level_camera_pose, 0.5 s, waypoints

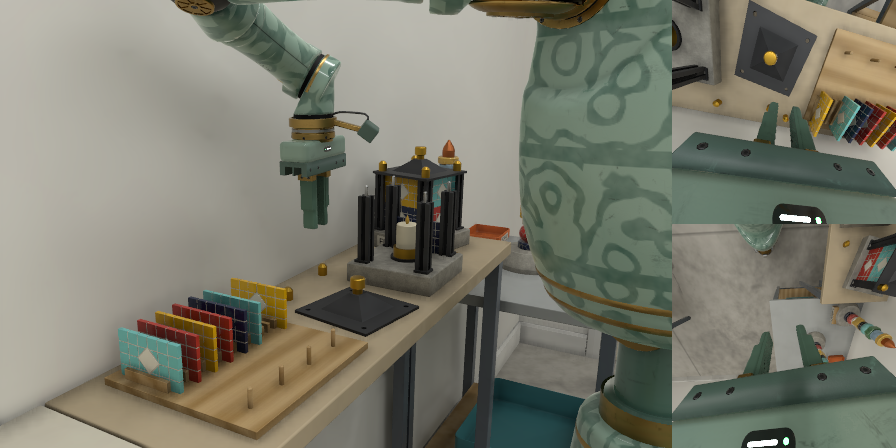R 500 7 1184, -1 100 1, -94 -1 34, 34. L -30 227 918, 2 100 0, -51 1 -86, 18. Base. Camera 379, 0 25 97, 100 0 0
R625502546499600501406499534034 L492557480502600500449501414018 B500500500

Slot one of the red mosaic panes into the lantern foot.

L461567444501600500450501413018
